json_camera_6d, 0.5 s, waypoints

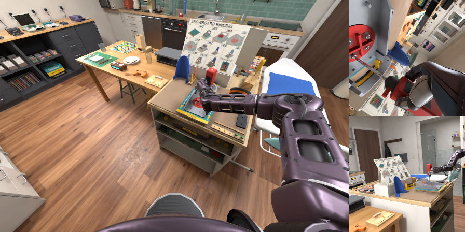R 187 -179 659, 64 -47 61, -76 -49 42, 36, tips 12 12 105, 20 61 106, 4 61 105, -8 36 47, -18 35 43. Base. Head 0 50. Camera 577, 0 -64 -77
{"arm": {"position": [0.187, -0.179, 0.659], "rotation": [-0.101, 0.733, 0.673, -0.760, -0.493, 0.423], "gripper": 0.036, "thumb": [0.012, 0.012, 0.105], "index": [0.020, 0.061, 0.106], "middle": [0.004, 0.061, 0.105], "ring": [-0.008, 0.036, 0.047], "little": [-0.018, 0.035, 0.043]}, "base": [0.000, 0.000, 0.000], "head": [0.004, 0.878]}

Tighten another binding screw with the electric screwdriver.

{"arm": {"position": [0.189, -0.182, 0.667], "rotation": [-0.100, 0.732, 0.674, -0.760, -0.493, 0.423], "gripper": 0.021, "thumb": [0.013, 0.041, 0.097], "index": [0.019, 0.049, 0.103], "middle": [0.004, 0.047, 0.100], "ring": [-0.008, 0.036, 0.047], "little": [-0.018, 0.035, 0.043]}, "base": [0.000, 0.000, 0.000], "head": [0.004, 0.878]}
